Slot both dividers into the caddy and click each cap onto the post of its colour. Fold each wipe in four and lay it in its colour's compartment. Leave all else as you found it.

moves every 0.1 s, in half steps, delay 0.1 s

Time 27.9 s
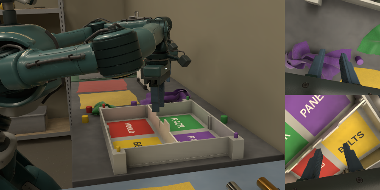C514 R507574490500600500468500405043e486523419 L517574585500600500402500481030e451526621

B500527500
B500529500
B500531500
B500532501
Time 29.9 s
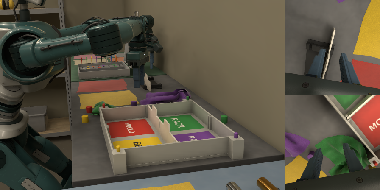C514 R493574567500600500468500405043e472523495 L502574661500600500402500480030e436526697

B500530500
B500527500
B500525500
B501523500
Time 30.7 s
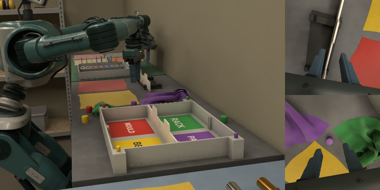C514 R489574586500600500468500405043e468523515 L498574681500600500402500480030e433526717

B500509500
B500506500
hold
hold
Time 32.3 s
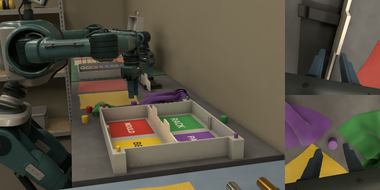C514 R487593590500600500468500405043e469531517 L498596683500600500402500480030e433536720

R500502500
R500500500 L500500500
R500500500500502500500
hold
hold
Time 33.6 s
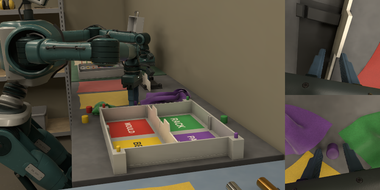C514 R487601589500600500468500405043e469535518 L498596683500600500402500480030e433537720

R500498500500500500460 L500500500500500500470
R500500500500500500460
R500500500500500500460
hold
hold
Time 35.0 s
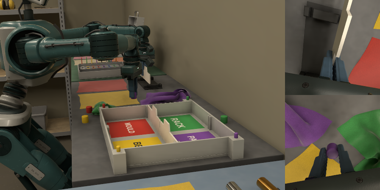C514 R487587589500600500468500405023e468527517 L498583683500600500402500480003e433530720

R519442493 L499450482500490500500
R533454489 L499466471500478500500e508474486
R549474484 L499484459501472502500e514480480
R563486481 L499494452501468502500e517490478
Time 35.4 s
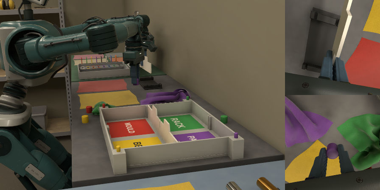C514 R492575588500600500468500405023e468524517 L498573678500600500405500470003e435525717

R571496478 L498500450500466500500e518498480
R574500476 L495500449500466500500
R574502476 L495500449500468500500
R577502477 L497500448500468500500
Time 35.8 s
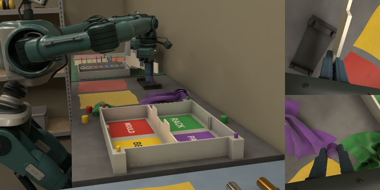C514 R508574583499600500468500405023e469524520 L497573667500600500415500447003e439524712

R577500477 L498500450500466500500
R574500476 L496500451500466500500
R574500476 L495500449500466500500
R573500477 L497500448500468500500
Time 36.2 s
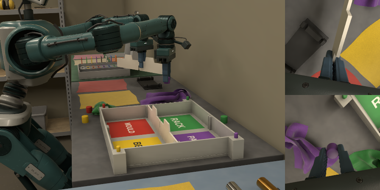C514 R524574577499600500468499405023e472525526 L497573656500600500432500427003e442524707

R560500483502500499500 L498500450500468500500
R542500489 L498500450500466500500e515488467
R522500494 L495500449500466500500
L495498449502466499500
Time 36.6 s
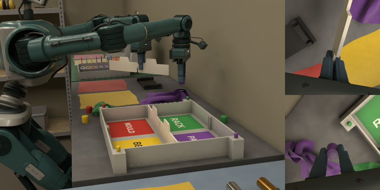C514 R536574574500600500468500405023e474526532 L496573644500600500452500412003e446522700

L498498450502466499500
L498500450500468500500
L497500448500468500500
L495500449499466498500
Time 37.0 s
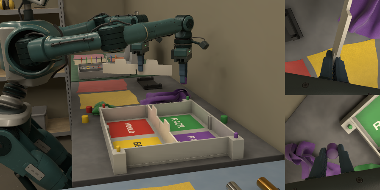C514 R536574574500600500468500405023e474526532 L495573633500600500475500403003e449522691

L497498448499466498500
L498498450500466500500
L498500450500466500500
L496500451500468500500e507492461
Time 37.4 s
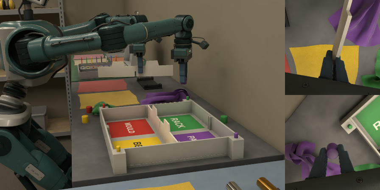C514 R536574574500600500468500405023e474526532 L494573622500600500501500400003e452521683

L497500460500474500500e504490467
L500500472500482500500
L499500487500490500500
hold
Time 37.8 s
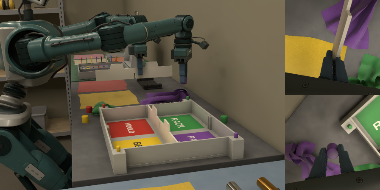C514 R536574574500600500468500405023e474526532 L494573614500600500518500402003e453520677

hold
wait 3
B500499500
B500496500
B500493500
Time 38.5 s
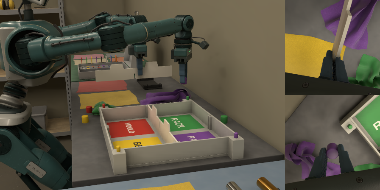C514 R536574574500600500468500405023e474526532 L494573614500600500519500402003e453520677

B500489500
B500487500
B500484500
B500481500
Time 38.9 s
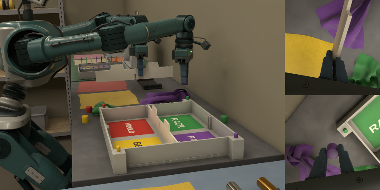C514 R537574569500600500468500405023e475526526 L495573609500600500519500402003e454520671

B500478500
B499476500
B499474500
B500471500
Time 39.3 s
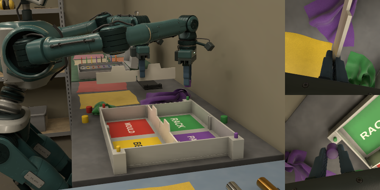C514 R539574559500600500468500405023e477526516 L497573600500600500519500402003e456520661

B500469500
B500467500
B500466500
B500465500
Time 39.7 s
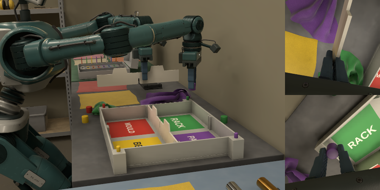C514 R542574546500600500468500405023e480526502 L499573586500600500519500402003e458520647

B499463500
B499462500
B500461500
B500461500
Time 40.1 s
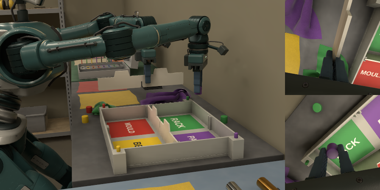C514 R545574530500600500468500405023e483526486 L502573570500600500519500402003e461520631

B500461500
B500461500
B500461500
B499461500
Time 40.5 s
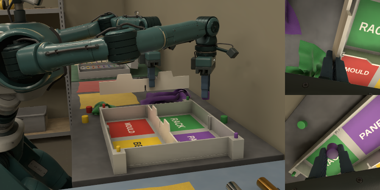C514 R548574513500600500468500405023e487526469 L506573554500600500519500402003e465520614

B499461500
B500462500
B500464500
B500465500
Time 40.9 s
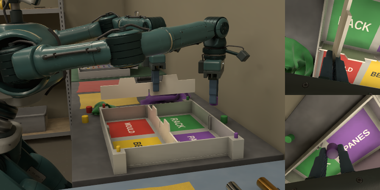C514 R551574496500600500468500405023e490526453 L509573537500600500519500402003e468520598

B499466500
B499468500
B500470500
B500472500
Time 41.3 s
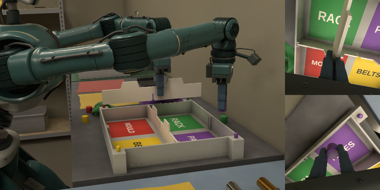C514 R554574482500600500468500405023e492526439 L511573523500600500519500402003e471520584

B500474500
B500477500
B500479500
B500482500
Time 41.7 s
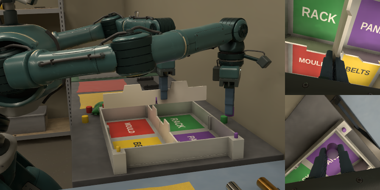C514 R556574471500600500468500405023e494526429 L514573512500600500519500402003e473520574

B500484500
B500487500
B500490500
B500493500
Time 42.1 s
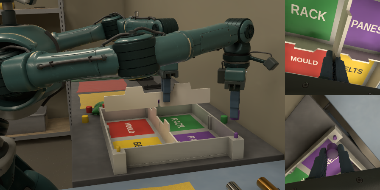C514 R557574465500600500468500405023e495526423 L515573506500600500519500402003e474520568

hold
hold
hold
L500504500
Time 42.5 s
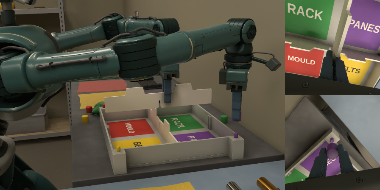C514 R557574464500600500468500405023e496526422 L515573505500600500519500402003e474520568

L500512500
L499518503
L499522505
L499524505
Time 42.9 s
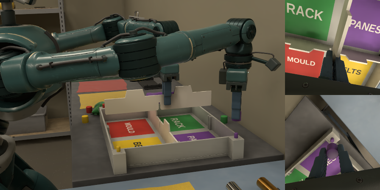C514 R557574464500600500468500405023e496526422 L515576505500600500519500402003e474522568

L499524503
L499520503
L499514503
hold
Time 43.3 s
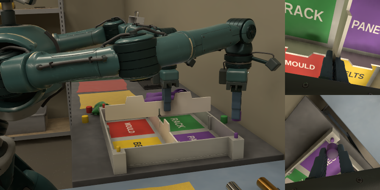C514 R557574464500600500468500405023e496526422 L515581506500600500519500402003e474524569

hold
hold
L502502499
L503504498
L502508496
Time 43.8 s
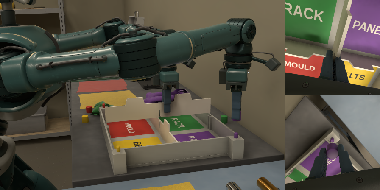C514 R557574464500600500468500405023e496526422 L515581506500600500519500402003e474524569

L502510496
L502512499
L502512499
L500514500
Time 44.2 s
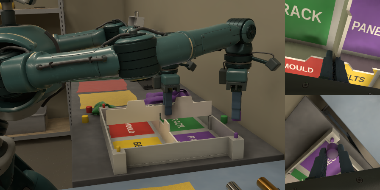C514 R557574464500600500468500405023e496526422 L516584505500600500519500402003e475526568

L499514498
L499514498
L501508497
L499502498
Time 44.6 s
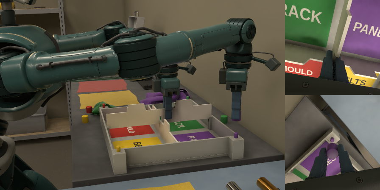C514 R558574464500600500468500405023e496526422 L516586505500600500519501402003e475527568

hold
hold
hold
L501504497
L501508497
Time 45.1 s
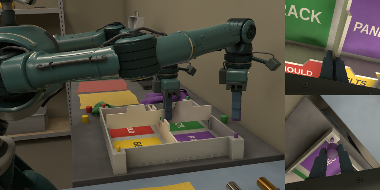C514 R557574464500600500468500405023e496526422 L516587505500600500519500402003e475527568

L499512498
L499514498
L501518497
L501518497
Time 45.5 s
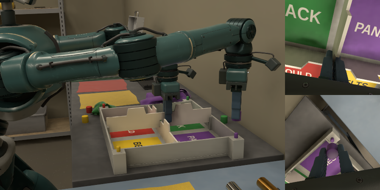C514 R557574464500600500468500405023e496526422 L516590505500600500519500402003e475529568

L499518498
L499518498
L501514497e501502497
L501510497e501498495
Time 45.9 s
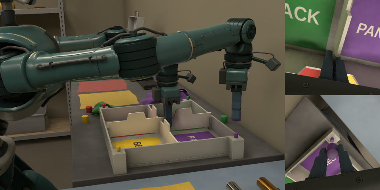C514 R557574464500600500468500405023e496526422 L516593505500600500519500402003e475531568

L501506497
L499506498
L499506498
L499506498
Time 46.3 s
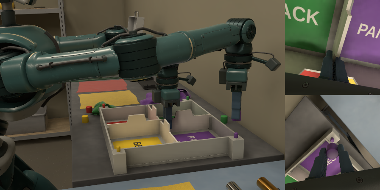C514 R557574464500600500468500405023e496526422 L516595505500600500519500402003e475531568

L501506497
L501506497
L501506497
L501508497
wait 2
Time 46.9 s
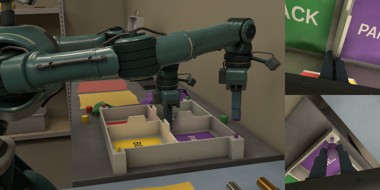C514 R557574464500600500468500405023e496526422 L516595505500600500519500402003e475531568

L499504498500500500527
L500502500
L500500500
hold
hold
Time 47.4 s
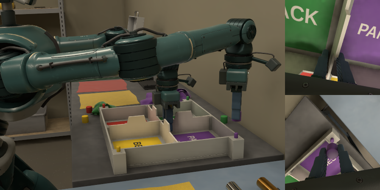C514 R557574464500600500468500405023e496526422 L516595505500600500519500402027e475531568

hold
R500504500 L500482500
R500508500 L500464500
R502514499 L500442500
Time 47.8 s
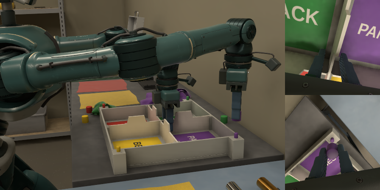C514 R557575464500600500468500405023e496526422 L516593505500600500519500402030e475529569

R502518499 L503430501
R503520501 L512432509499502498500
R503518501 L524446516500504496503e495468503
R500518500 L540466527501510490500
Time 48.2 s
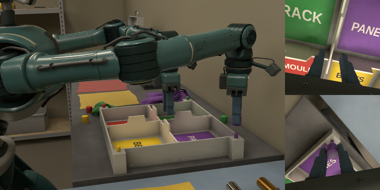C514 R558578464500600500468500405023e496528422 L517579507501600500518499402031e474523569

R500518500 L555484537501514483500
R502516499 L566496544499516479500
R503510501 L570502546499516479503
R500506500 L570502546501516478500
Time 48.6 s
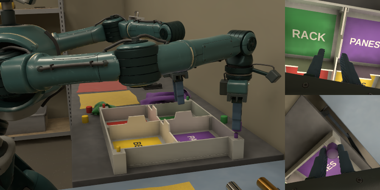C514 R558582464500600500468500405023e496529422 L530576515514599499508498400036e473523573

L570502546501514478500
L572502545499514479500e498504513
L572502545500516481505
L572500545501516478500
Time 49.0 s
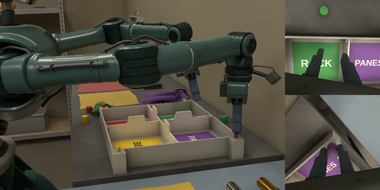C514 R558582464500600500468500405023e496530422 L545576525528596497496498400040e473524576

L566500544499516479500
L555500537500512484500
L540500527502508487500
L521500511
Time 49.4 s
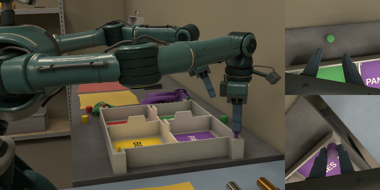C514 R558582464500600500468500405023e496530422 L558576534540592494486499401041e473527578

hold
L500500500499500498500
L500500500
hold
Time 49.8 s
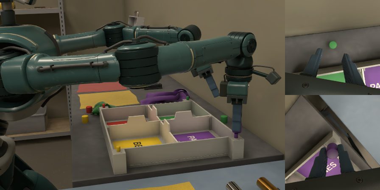C514 R558582464500600500468500405023e496530422 L560576535542591494485500401041e473528578

hold
hold
hold
L501500497
hold
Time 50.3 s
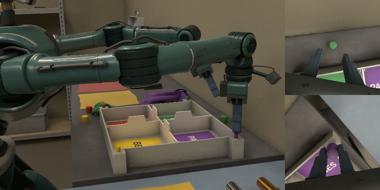C514 R558582464500600500468500405023e496530422 L560576535542591494485500401041e473528578

hold
hold
R500502500
R500506500
R500510500
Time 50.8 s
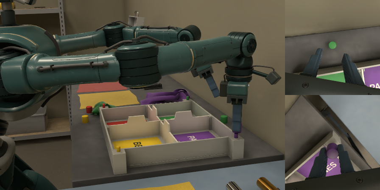C514 R558583464500600500468500405023e496530422 L560576534542591493485500401041e473528578

R500512500
R502512499
R502518499
R502524499
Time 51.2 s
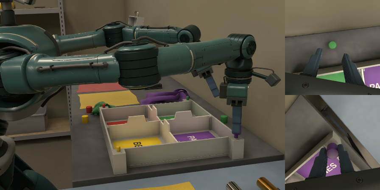C514 R558583464500600500468500405023e496530422 L560576534542590493485500401041e473528578

R502528499
R502526499
R503510501
hold
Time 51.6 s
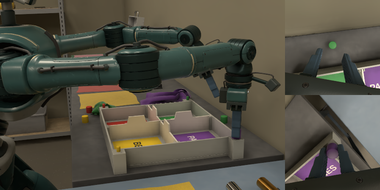C514 R558587464500600500468500405023e496532422 L560576534542590493485500401041e473528578

hold
hold
R504512500
R504514500
R503516501
R503518501
R503520501
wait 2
R503524501
R503526501
hold
R503528501
